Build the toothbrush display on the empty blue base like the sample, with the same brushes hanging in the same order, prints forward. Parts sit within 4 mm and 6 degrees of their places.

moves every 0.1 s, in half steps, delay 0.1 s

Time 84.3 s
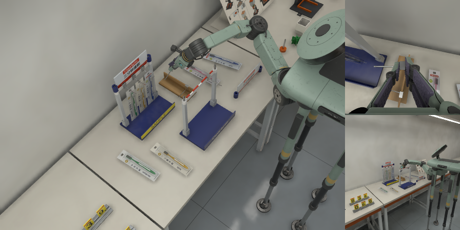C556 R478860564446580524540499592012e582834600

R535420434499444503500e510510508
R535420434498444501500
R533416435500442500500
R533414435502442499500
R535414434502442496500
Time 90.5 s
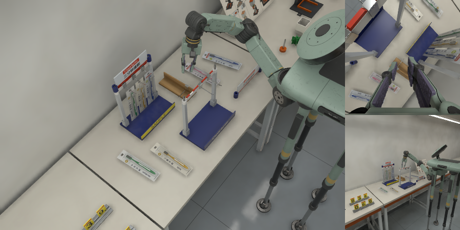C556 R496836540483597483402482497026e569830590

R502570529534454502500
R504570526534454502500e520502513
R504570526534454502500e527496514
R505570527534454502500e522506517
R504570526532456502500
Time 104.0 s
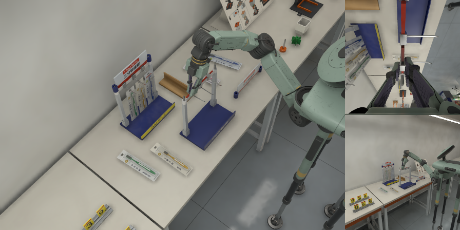C556 R500827500478594474577500436012e580818552

R500512500
R501510502
R501510502
hold
R500504500502500499500
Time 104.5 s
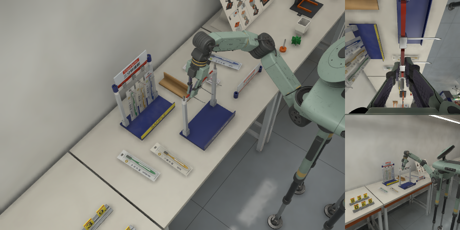C556 R500829500478594474577500436012e581819554

R498500501
R498500501500500500500
hold
hold
hold
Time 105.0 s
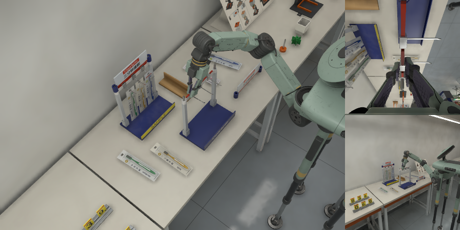C556 R500829500478594474577500436012e581819554

hold
R500500500502500499514
hold
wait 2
R500500500
hold
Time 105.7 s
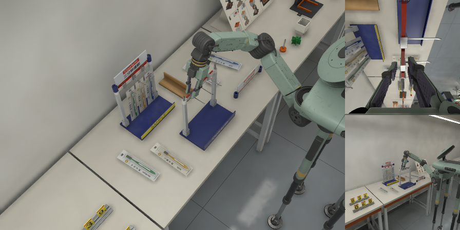C556 R500829500478594474577500436026e581819553

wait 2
R501474502
R507448507498500501500
R525434525494500501500
R541436548489502505500
R554450565485502507500
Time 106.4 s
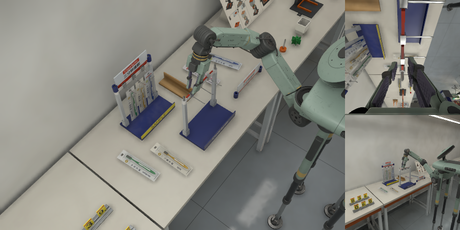C556 R502820502478594473577500436026e582816552

R565468575484502505500e562520555
R572476578484502505500e565530559
R574478581485502507500e567532555
R573480580488500507500e564532547
R573484580491498508500e568530542
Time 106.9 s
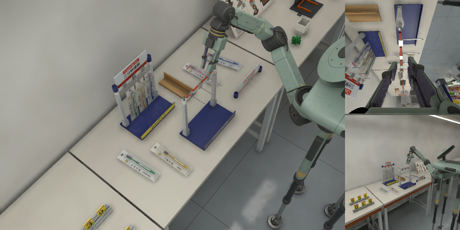C556 R517811520472588462576496435026e599820565

R573496580495494510500e585520535
R573510577501490513500e593522532
R569536566505492511500e598528529
R563562553507494507500e597540527
R559580546e603542519
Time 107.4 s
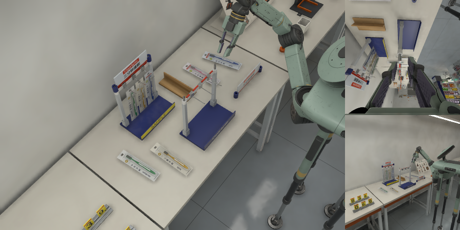C556 R539812542464583457579503439026e622828575

R557584540501498502500e596548514
R555586536e596542504
R554588535499502498500e590550501
R556588534496504498500
R555590532495504496500
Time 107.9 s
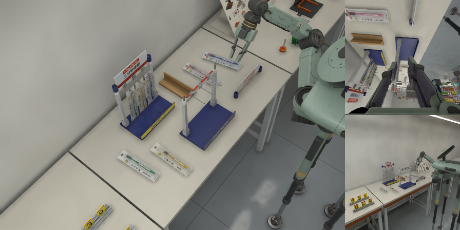C556 R552832552462583458580506440026e648840578

R553592533495504496500
R552590531497504495500
R547590527498504497500
R541588521498502497500e544568487
R522572510e525556491
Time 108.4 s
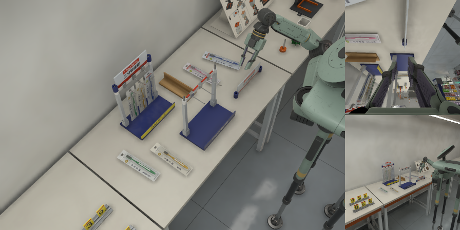C556 R568859561462582457577501436026e665859576

R507552500499500498500
R499526498
hold
R500500500
hold
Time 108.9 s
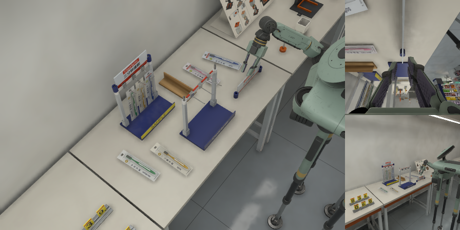C556 R571870562463582456577500436026e669868575

hold
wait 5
R498520497
R497542495
R494554494
R494556494
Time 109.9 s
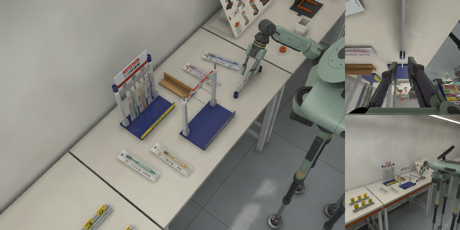C556 R570876561463582456577500436026e669871574

R496552493
R497542495
R499524498
hold
hold
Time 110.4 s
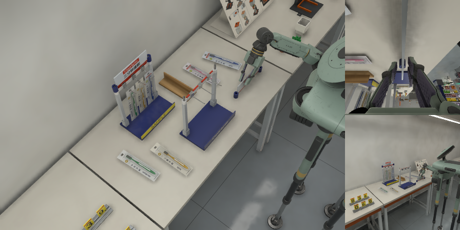C556 R569886560463582456577500436026e671878573

R500500500500500500474
hold
hold
hold
hold
hold
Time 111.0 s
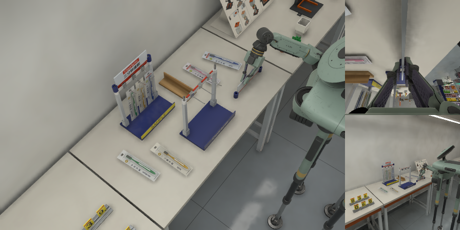C556 R569886560463582456577500436005e671878573

hold
hold
hold
hold
hold
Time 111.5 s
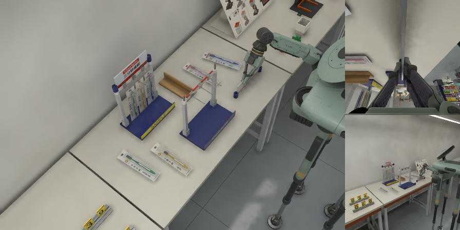C556 R569886560463582456577500436003e671878573

hold
R500474500e493490504
R498448497e489474509
R497426483503498501500e484452512
R494416468504496500500e482442513
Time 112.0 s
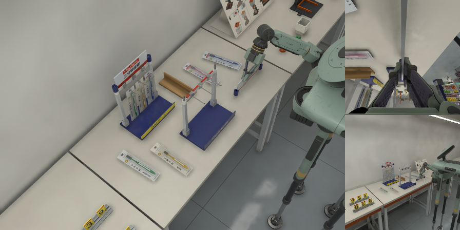C556 R569879559463582456577500436003e670875574

R489414452506494501500
R484420437507492503500
R484420428509492504500
R484420425509492504500
R483422426507492503500
